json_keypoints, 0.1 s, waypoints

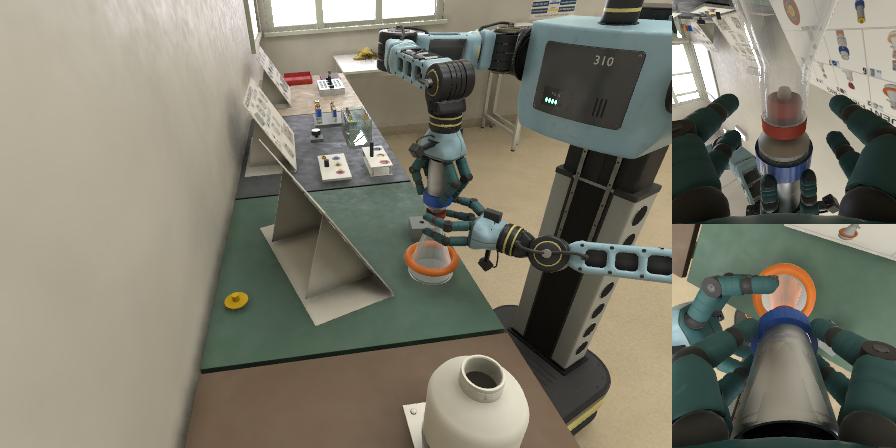R 420 -56 220, 0 0 -100, 19 -98 0, 41, tips 19 -28 130, 19 29 131, -19 29 131, -19 -28 130. L 416 -45 164, 34 -94 0, 94 34 0, 75, tips 18 46 131, 19 -46 131, -19 -49 131, -19 49 130. Base. Camera 931 478 613, -38 -75 -54, -88 48 -6
{"right": {"points": [419.3, -56.1, 340.1, 413.8, -26.1, 220.1, 425.4, -85.7, 220.1], "thumb": [19.4, -27.6, 129.7], "index": [18.6, 29.3, 130.5], "middle": [-18.6, 28.9, 130.6], "ring": [-18.6, -28.2, 130.4]}, "left": {"points": [375.4, 68.0, 163.7, 460.5, -29.0, 164.3, 370.8, -61.0, 163.8], "thumb": [18.5, 45.7, 130.7], "index": [18.6, -45.7, 130.9], "middle": [-18.6, -49.0, 130.5], "ring": [-18.6, 48.9, 130.3]}, "base": [0.0, 0.0, 0.000]}

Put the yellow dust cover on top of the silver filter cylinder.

{"right": {"points": [420.2, -55.7, 334.7, 415.4, -33.5, 214.7, 424.5, -78.5, 214.8], "thumb": [18.4, -0.2, 119.2], "index": [20.6, -12.6, 110.6], "middle": [-16.6, -13.0, 110.6], "ring": [-16.6, 12.7, 110.4]}, "left": {"points": [352.3, 133.0, 162.7, 438.4, 36.4, 163.2, 347.1, 3.7, 162.9], "thumb": [18.8, 46.4, 130.5], "index": [18.6, -46.4, 131.0], "middle": [-18.6, -46.7, 130.9], "ring": [-18.6, 46.0, 131.3]}, "base": [-0.4, 0.6, -0.001]}
